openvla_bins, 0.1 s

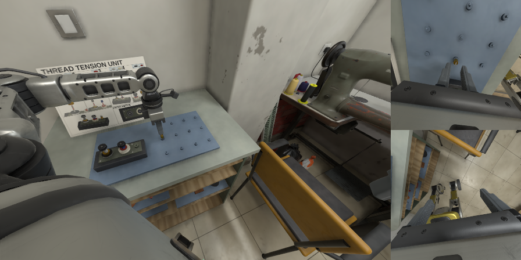R 287 93 140, 0 71 70, 87 35 -35, 110. L -148 -5 544, 0 71 70, 37 65 -66, 24. Base. Head 30 45. Camera 460, 0 -71 -71

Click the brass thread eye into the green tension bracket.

128 128 128 128 128 128 255 128 131 131 128 128 128 56 128 128 128 128 128
